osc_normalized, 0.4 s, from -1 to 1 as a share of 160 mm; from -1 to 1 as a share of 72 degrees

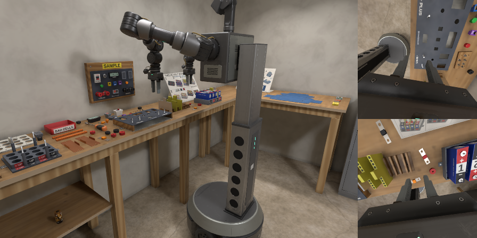R 515 -235 1055, 0 0 -100, -3 -100 0, 32. L 401 281 1072, 0 0 -100, 98 -18 0, 46. Base. Camera -596 1266 1321, 60 -74 -30, -78 -63 0

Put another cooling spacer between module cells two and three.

[0.090, 0.660, -0.006, 0.002, -0.002, -0.004, 0.42, 0.000, 0.000, 0.000, 0.000, 0.000, 0.000, 0.17, 0.000, 0.000, 0.000]
